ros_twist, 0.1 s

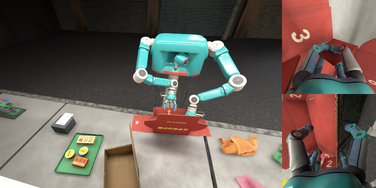R 351 -7 863, 62 1 -78, -57 69 -44, 99, tips 0 -56 123, 57 0 123, 0 56 123, -56 0 124. L 474 148 826, 55 -4 -83, 61 69 38, 2, tips 0 7 122, 7 0 122, 0 -8 123, -7 0 123. Base. Camera 1132 -62 1619, -76 -18 -62, -23 97 -1

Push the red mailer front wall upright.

right_twist: {linear: {x: -0.070, y: -0.100, z: -0.049}, angular: {x: -0.02, y: 1.06, z: 0.44}}
right_gripper: {position: 0.097}
right_thumb: {thumb_x: 0.000, thumb_y: 0.000, thumb_z: 0.000}
right_index: {index_x: 0.000, index_y: 0.000, index_z: 0.000}
right_middle: {middle_x: 0.000, middle_y: 0.000, middle_z: 0.000}
right_ring: {ring_x: 0.000, ring_y: 0.000, ring_z: 0.000}
left_twist: {linear: {x: 0.006, y: -0.001, z: 0.016}, angular: {x: 0.00, y: 0.30, z: 0.02}}
left_gripper: {position: 0.000}
left_thumb: {thumb_x: 0.000, thumb_y: 0.000, thumb_z: 0.000}
left_index: {index_x: 0.000, index_y: 0.000, index_z: 0.000}
left_middle: {middle_x: 0.000, middle_y: 0.000, middle_z: 0.000}
left_ring: {ring_x: 0.000, ring_y: 0.000, ring_z: 0.000}
cmd_vel: {linear: {x: 0.000, y: 0.000}, angular: {z: 0.00}}
